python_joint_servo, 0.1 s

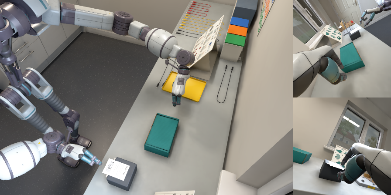R joints 46 60 -83 121 -57 -75 122, 585 -235 870, 80 4 -60, 60 -19 78, 15, tips 22 33 153, 23 84 155, 8 54 93. L joints 81 38 -66 61 108 -67 -68, 837 231 920, 2 -10 -100, -21 97 -10, 8, tips 21 -38 153, 23 -78 155, 9 -54 93. Torso joints 522. Base. Camera 971 -489 1878, -25 56 -79, 92 38 -1
right.servo_j([0.801, 1.048, -1.446, 2.108, -0.991, -1.307, 2.129])
right.gripper.move(0.015)
right.move_thumb(0.022, 0.033, 0.153)
right.move_index(0.023, 0.084, 0.155)
right.move_middle(0.008, 0.054, 0.093)
left.servo_j([1.409, 0.665, -1.153, 1.058, 1.889, -1.164, -1.195])
left.gripper.move(0.008)
left.move_thumb(0.021, -0.038, 0.153)
left.move_index(0.023, -0.078, 0.155)
left.move_middle(0.009, -0.054, 0.093)
torso.move(0.522)
base.move(0.000, 0.000, 0.000)

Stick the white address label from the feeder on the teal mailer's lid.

right.servo_j([0.786, 0.979, -1.446, 1.982, -1.153, -1.341, 2.234])
right.move_thumb(0.021, 0.033, 0.153)
right.move_index(0.023, 0.083, 0.154)
left.servo_j([1.410, 0.665, -1.153, 1.057, 1.889, -1.164, -1.195])
left.move_middle(0.008, -0.054, 0.092)
